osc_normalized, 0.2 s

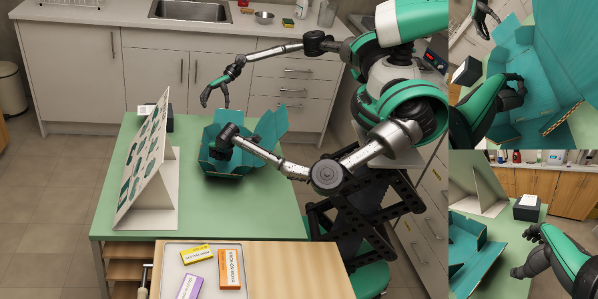R 611 -249 878, -8 58 -81, 99 15 1, 79, tips 15 0 124, 21 94 125, 4 94 125, -13 95 121, -27 93 108. L 556 81 817, -1 8 -100, -18 98 8, 0, tips 33 -78 94, 29 -110 122, 5 -41 64, -10 -37 59, -22 -37 54. Base. Camera 572 1133 1683, -1 -80 -60, -99 -5 9

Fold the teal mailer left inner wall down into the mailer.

[0.026, 0.145, -0.073, 0.114, 0.057, -0.178, -0.63, 0.000, 0.000, 0.000, 0.000, 0.000, 0.000, 0.000, 0.000, 0.000, 0.000, 0.000, 0.000, 0.000, 0.000, 0.000, 0.000, 0.000, 0.000, 0.000, 0.000, 0.000, 1.00, 0.000, 0.000, 0.000, 0.000, 0.000, 0.000, 0.000, 0.000, 0.000, 0.000, 0.000, 0.000, 0.000, 0.000, 0.000, 0.000, 0.000, 0.000]
